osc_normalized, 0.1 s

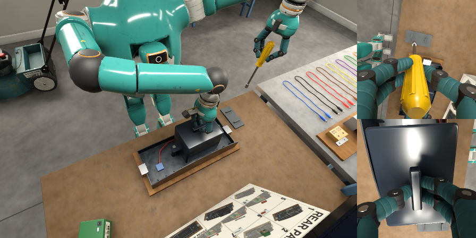R 456 42 178, 0 0 -100, -100 1 0, 7, tips 0 -13 144, 12 11 146, -12 11 146. L 391 318 364, 0 0 -100, 99 16 0, 13, tips 0 16 145, 12 -12 145, -12 -16 146. Base. Camera 706 -221 742, -47 30 -83, 47 88 6

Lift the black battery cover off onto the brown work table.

[0.001, 0.000, 0.008, 0.000, 0.000, 0.000, 1.00, 0.000, 0.000, 0.000, 0.000, 0.000, 0.000, 0.000, 0.000, 0.000, 0.000, 0.000, 0.000, 0.000, 0.000, 0.000, 1.00, 0.000, 0.000, 0.000, 0.000, 0.000, 0.000, 0.000, 0.000, 0.000, 0.000, 0.000, 0.000]
